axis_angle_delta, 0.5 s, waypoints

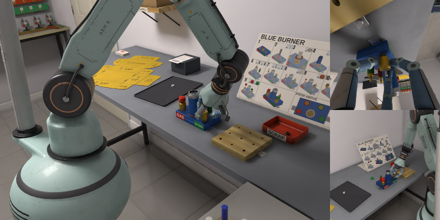R 358 -160 918, 17 52 -84, -49 78 39, 25, tips 0 -22 146, 14 12 145, -10 17 145. Base. Camera -367 -664 1404, 64 61 -46, 65 -75 -9

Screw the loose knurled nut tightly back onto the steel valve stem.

position: 0.1 -0.2 0.0; rotation: -0.17 -0.52 0.84 27.2; gripper: 4.3; thumb: 0.0 -0.6 0.0; index: 1.1 0.3 0.0; middle: -1.4 0.3 0.1
base: 0.0 0.0 0.0
